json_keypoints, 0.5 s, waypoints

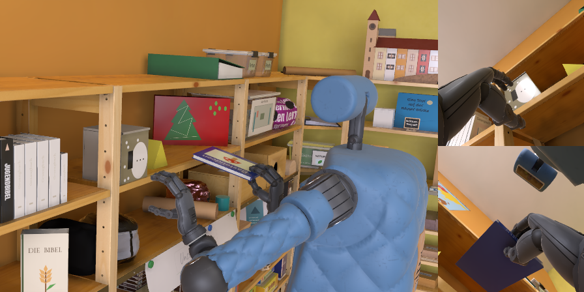R 332 -120 240, 84 1 55, -54 16 82, 9, tips 17 34 122, 25 60 125, 6 59 124, -13 57 122. L 467 212 227, 98 0 20, 20 0 -98, 78, tips 17 1 124, 28 -94 125, 6 -94 124, -17 -93 121. Camera -234 1415 594, 40 -90 -17, -91 -41 6
{"right": {"points": [231.4, -121.0, 174.0, 339.5, -122.0, 228.0, 324.0, -117.3, 251.6], "thumb": [17.4, 34.4, 122.0], "index": [24.7, 60.3, 124.8], "middle": [5.6, 58.6, 124.0], "ring": [-13.4, 56.8, 122.0]}, "left": {"points": [349.3, 212.1, 202.7, 476.8, 212.0, 179.3, 456.7, 212.3, 275.2], "thumb": [16.8, 0.9, 123.9], "index": [27.8, -93.5, 124.7], "middle": [5.6, -93.8, 124.4], "ring": [-16.8, -93.5, 121.4]}}

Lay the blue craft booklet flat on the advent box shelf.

{"right": {"points": [330.9, -156.9, 216.1, 440.1, -156.8, 266.9, 430.3, -153.8, 284.1], "thumb": [20.3, 60.3, 110.8], "index": [22.7, 40.3, 115.8], "middle": [5.6, 50.6, 120.1], "ring": [-13.4, 52.5, 120.5]}, "left": {"points": [349.6, 212.2, 202.3, 477.1, 212.1, 178.9, 457.1, 212.5, 274.7], "thumb": [16.9, 1.3, 123.6], "index": [28.0, -93.4, 124.7], "middle": [5.6, -93.7, 124.5], "ring": [-16.4, -93.7, 121.4]}}
